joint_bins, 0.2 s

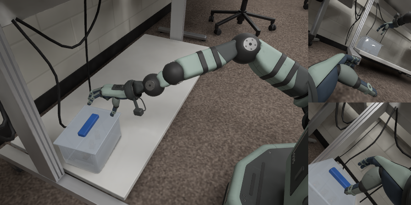R joints 119 4 50 68 23 15 -30, 716 28 380, 48 20 -86, 83 21 51, 70, tips 13 -2 105, 20 80 105, 5 80 105, -8 34 55. L joints 36 60 65 96 -69 -14 -47, 399 190 104, 33 -93 -14, -92 -29 -25, 81, tips 13 10 103, 18 -89 104, 3 -89 105, -11 -90 102. Torso joints 12. Camera 306 474 891, 33 -69 -64, -90 -44 0

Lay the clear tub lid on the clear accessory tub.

145 142 133 160 138 136 135 222 128 128 128 128 128 128 128 128 128 128 128 128 127 127 128 126 127 128 129 255 128 128 128 128 128 128 128 128 128 128 128 128 129
